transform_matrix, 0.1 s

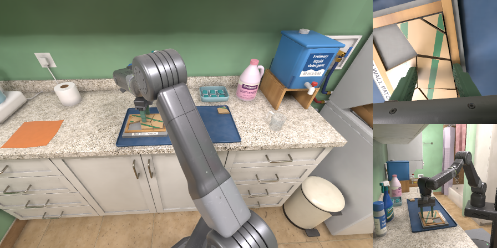R 349 584 919, -5 -3 -100, 88 47 -5, 54. Camera -99 49 1466, 62 41 -67, 55 -84 0
matrix: -0.474 0.880 -0.046 0.349 0.881 0.473 -0.029 0.584 -0.004 -0.054 -0.999 0.919; gripper: 0.054

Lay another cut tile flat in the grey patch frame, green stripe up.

matrix: -0.473 0.879 -0.051 0.349 0.881 0.473 -0.023 0.584 0.004 -0.056 -0.998 0.919; gripper: 0.069
